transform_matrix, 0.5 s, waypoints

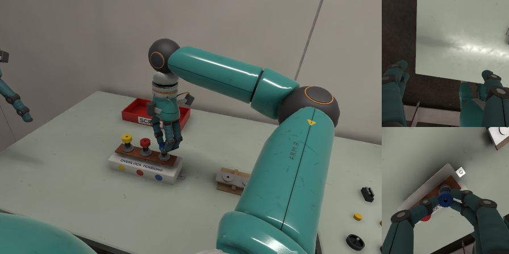R 496 -79 106, 0 1 -100, -69 -72 -1, 18, tips 0 -19 145, 12 16 146, -12 16 146. L 431 319 180, 0 0 -100, 0 -100 0, 126, tips 0 75 145, 12 -74 147, -12 -74 147. Base. Camera 23 -199 482, 83 9 -55, 15 -99 6
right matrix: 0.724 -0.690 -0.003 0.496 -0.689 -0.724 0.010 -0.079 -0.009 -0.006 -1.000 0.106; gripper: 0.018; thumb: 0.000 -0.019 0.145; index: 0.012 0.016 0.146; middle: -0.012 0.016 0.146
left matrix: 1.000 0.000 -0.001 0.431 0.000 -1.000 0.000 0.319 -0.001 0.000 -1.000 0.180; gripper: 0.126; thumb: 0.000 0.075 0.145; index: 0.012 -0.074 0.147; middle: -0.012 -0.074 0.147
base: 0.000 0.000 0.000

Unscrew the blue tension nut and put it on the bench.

right matrix: 0.320 -0.947 -0.003 0.496 -0.947 -0.320 0.005 -0.080 -0.006 0.001 -1.000 0.106; gripper: 0.025; thumb: 0.000 -0.022 0.145; index: 0.012 0.019 0.146; middle: -0.012 0.018 0.146
left matrix: 1.000 0.000 -0.001 0.430 0.000 -1.000 0.000 0.318 -0.001 0.000 -1.000 0.180
